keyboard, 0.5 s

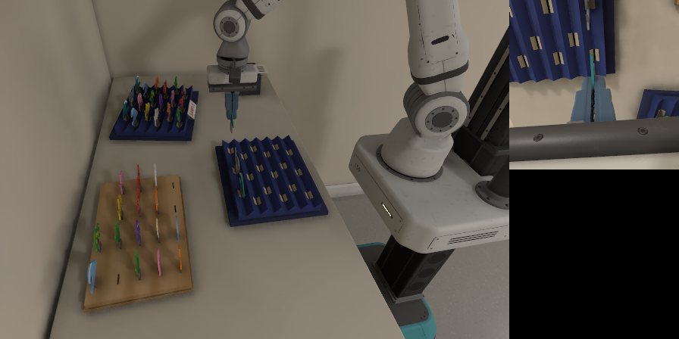R -34 442 722, 0 100 1, -98 0 -20, 2. Base. Camera 590, 4 65 76, 100 -6 0

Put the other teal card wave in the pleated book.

> a1 f54 x1
